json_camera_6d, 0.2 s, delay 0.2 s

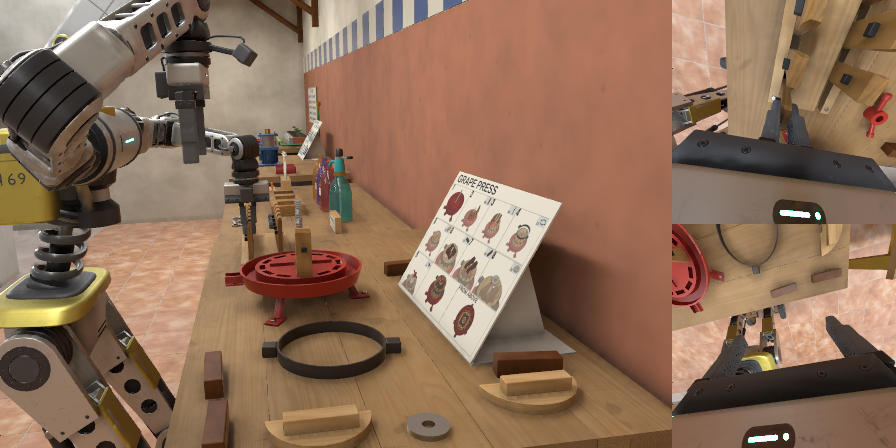R -206 -107 842, 3 98 22, 14 21 -97, 110. L -223 13 1480, 3 98 22, 99 -6 14, 11. Base. Camera 445, -3 -98 -22
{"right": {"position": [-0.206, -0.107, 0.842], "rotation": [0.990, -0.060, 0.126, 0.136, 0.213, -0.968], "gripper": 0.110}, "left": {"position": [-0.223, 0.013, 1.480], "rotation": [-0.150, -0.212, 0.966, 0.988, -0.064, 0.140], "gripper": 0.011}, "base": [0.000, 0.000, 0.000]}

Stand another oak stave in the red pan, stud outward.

{"right": {"position": [-0.206, -0.107, 0.842], "rotation": [0.990, -0.059, 0.126, 0.136, 0.213, -0.968], "gripper": 0.110}, "left": {"position": [-0.223, -0.018, 1.473], "rotation": [-0.151, -0.212, 0.966, 0.988, -0.066, 0.140], "gripper": 0.000}, "base": [0.000, 0.000, 0.000]}
